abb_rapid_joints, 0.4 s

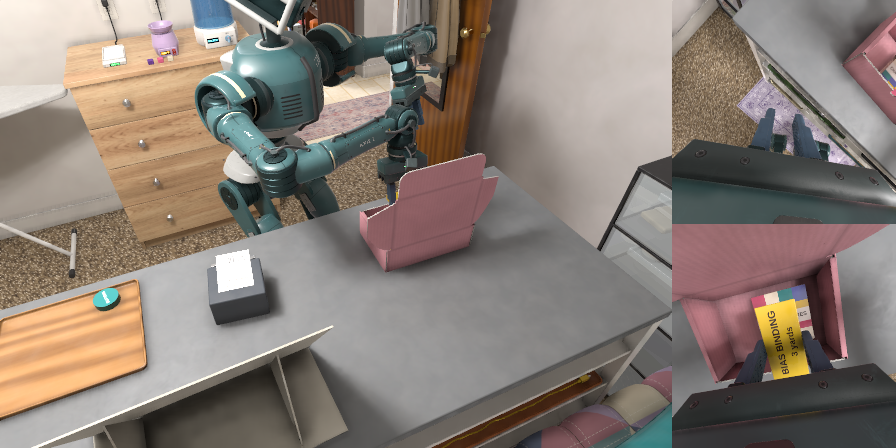R joints 89 24 -83 94 77 -99 100, 502 -93 116, 19 -13 -97, -54 -84 1, 48. L joints 87 59 -71 138 79 -98 76, 373 199 161, 37 0 -93, 0 -100 0, 26. Torso joints 366. Base. Camera 895 -859 805, -47 59 -66, 80 60 -3
T_ROB_R: MoveAbsJ [88.7,24.5,-83.3,94.0,76.5,-99.1,100.3], vmax, fine, tool0;
T_ROB_R: g_MoveTo 48.1;
T_ROB_L: MoveAbsJ [87.1,58.8,-71.2,138.3,79.4,-97.5,76.4], vmax, fine, tool0;
T_ROB_L: g_MoveTo 25.7;
Set_torso [365.5];
Set_base [0.0,0.0,0.0];

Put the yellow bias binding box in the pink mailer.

T_ROB_R: MoveAbsJ [86.8,25.1,-85.0,92.7,74.6,-96.3,99.0], vmax, fine, tool0;
T_ROB_R: g_MoveTo 38.3;
T_ROB_L: MoveAbsJ [87.2,58.7,-71.2,138.1,79.6,-97.6,76.4], vmax, fine, tool0;
Set_torso [364.6];
